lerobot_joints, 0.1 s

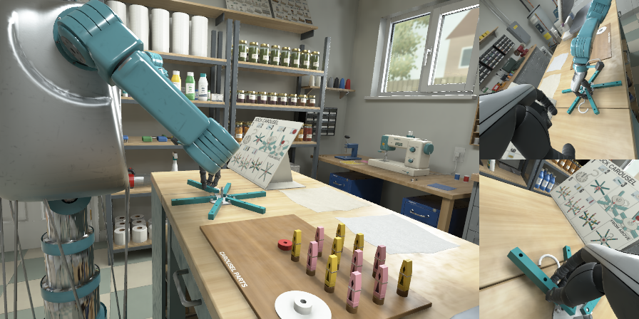R joints 44 29 -71 110 22 -73 58, 417 -47 41, -8 6 -99, 95 29 -6, 11, tips 15 35 126, 21 62 127, 3 60 128. L joints 68 60 -53 127 88 -72 3, 382 172 276, 0 0 -100, -49 87 0, 36, tips 15 -12 112, 15 -82 113, 6 -44 74. Torso joints 433. Base. Camera -95 -855 316, 62 76 -19, 78 -62 5
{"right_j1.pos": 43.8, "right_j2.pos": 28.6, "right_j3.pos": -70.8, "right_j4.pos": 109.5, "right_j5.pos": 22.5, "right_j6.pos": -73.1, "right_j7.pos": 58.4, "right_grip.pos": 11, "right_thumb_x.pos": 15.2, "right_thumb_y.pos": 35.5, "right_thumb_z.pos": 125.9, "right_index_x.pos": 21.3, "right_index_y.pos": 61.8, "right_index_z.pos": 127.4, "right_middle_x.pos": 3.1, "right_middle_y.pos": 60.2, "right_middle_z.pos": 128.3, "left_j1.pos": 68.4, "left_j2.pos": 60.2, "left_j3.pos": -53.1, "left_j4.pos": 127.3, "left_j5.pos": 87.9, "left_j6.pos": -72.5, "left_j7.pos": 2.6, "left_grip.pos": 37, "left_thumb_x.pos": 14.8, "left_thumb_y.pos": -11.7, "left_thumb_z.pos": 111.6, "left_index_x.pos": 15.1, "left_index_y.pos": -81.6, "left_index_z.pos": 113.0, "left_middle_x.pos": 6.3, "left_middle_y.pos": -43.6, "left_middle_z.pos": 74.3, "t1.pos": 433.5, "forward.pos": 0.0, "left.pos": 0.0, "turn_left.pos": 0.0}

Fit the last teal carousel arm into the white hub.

{"right_j1.pos": 42.8, "right_j2.pos": 29.4, "right_j3.pos": -70.8, "right_j4.pos": 109.1, "right_j5.pos": 22.1, "right_j6.pos": -70.2, "right_j7.pos": 57.7, "right_grip.pos": 0, "right_thumb_x.pos": 14.0, "right_thumb_y.pos": 53.1, "right_thumb_z.pos": 120.1, "right_index_x.pos": 21.3, "right_index_y.pos": 54.5, "right_index_z.pos": 125.3, "right_middle_x.pos": 4.0, "right_middle_y.pos": 51.2, "right_middle_z.pos": 124.6, "left_j1.pos": 68.4, "left_j2.pos": 60.2, "left_j3.pos": -53.1, "left_j4.pos": 127.2, "left_j5.pos": 87.9, "left_j6.pos": -72.5, "left_j7.pos": 2.6, "left_grip.pos": 37, "left_thumb_x.pos": 14.5, "left_thumb_y.pos": -11.3, "left_thumb_z.pos": 112.1, "left_index_x.pos": 14.9, "left_index_y.pos": -81.7, "left_index_z.pos": 113.3, "left_middle_x.pos": 6.3, "left_middle_y.pos": -43.7, "left_middle_z.pos": 74.7, "t1.pos": 433.4, "forward.pos": -0.1, "left.pos": -0.2, "turn_left.pos": 0.0}
